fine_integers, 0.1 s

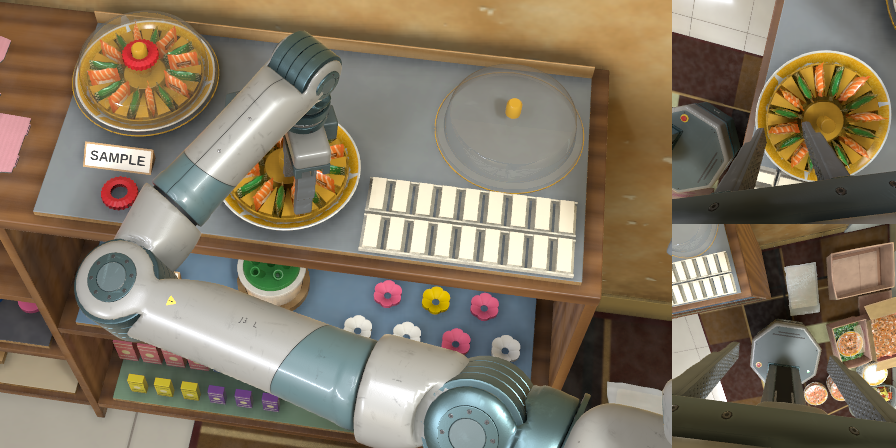R 356 65 1145, 0 0 -100, 0 -100 0, 128. L 352 625 904, -6 6 -100, 74 68 0, 53. Base. Camera -352 167 2213, 44 25 -86, 47 -88 -1
35639,6465,114489,31396,1,-42,12800,35234,62541,90401,-12342,-28085,-449,5305,0,0,0

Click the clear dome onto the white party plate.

35623,6466,114496,31401,1,-45,12800,36295,61713,92434,-13404,-27647,-516,5305,-4,0,3
